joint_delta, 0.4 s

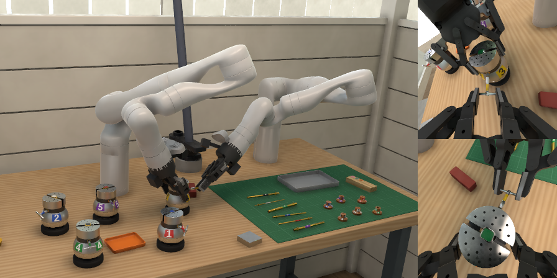R joints 37 64 84 141 -66 94 -159, 287 -240 66, -11 49 -87, 98 22 0, 70. L joints 3 77 -74 128 -39 -42 137, 303 -146 84, 6 -76 -64, -88 26 -40, 29. Camera 1543 -1055 747, -76 56 -32, 58 81 6

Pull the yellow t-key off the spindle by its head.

R500500500500500500500494 L493495502499491513503492
